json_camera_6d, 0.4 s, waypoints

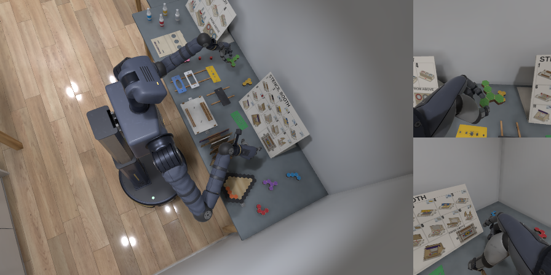R 244 37 1450, 26 -27 92, 90 42 -13, 58, tips 15 -4 124, 15 96 126, 6 43 74, -10 40 66, -21 39 59. L 126 -462 1584, 31 61 73, -65 70 -30, 9, tips 15 -31 124, 16 -65 125, 7 -45 63, -10 -42 56, -22 -42 51. Base. Camera 2351, 9 -34 -94
{"right": {"position": [0.244, 0.037, 1.450], "rotation": [0.353, -0.865, -0.357, 0.898, 0.420, -0.132], "gripper": 0.058, "thumb": [0.015, -0.004, 0.124], "index": [0.015, 0.096, 0.126], "middle": [0.006, 0.043, 0.074], "ring": [-0.010, 0.040, 0.066], "little": [-0.021, 0.039, 0.059]}, "left": {"position": [0.126, -0.462, 1.584], "rotation": [0.691, 0.378, -0.617, -0.651, 0.695, -0.304], "gripper": 0.009, "thumb": [0.015, -0.031, 0.124], "index": [0.016, -0.065, 0.125], "middle": [0.007, -0.045, 0.063], "ring": [-0.010, -0.042, 0.056], "little": [-0.022, -0.042, 0.051]}, "base": [0.000, 0.000, 0.000]}

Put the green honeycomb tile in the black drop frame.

{"right": {"position": [0.244, 0.033, 1.451], "rotation": [0.346, -0.865, -0.364, 0.901, 0.414, -0.128], "gripper": 0.059, "thumb": [0.015, -0.004, 0.124], "index": [0.015, 0.097, 0.125], "middle": [0.006, 0.044, 0.074], "ring": [-0.010, 0.040, 0.066], "little": [-0.021, 0.039, 0.059]}, "left": {"position": [0.121, -0.439, 1.576], "rotation": [0.650, 0.416, -0.636, -0.704, 0.645, -0.298], "gripper": 0.000, "thumb": [0.016, -0.041, 0.121], "index": [0.016, -0.056, 0.122], "middle": [0.007, -0.045, 0.063], "ring": [-0.011, -0.043, 0.056], "little": [-0.022, -0.042, 0.051]}, "base": [0.000, 0.000, 0.000]}
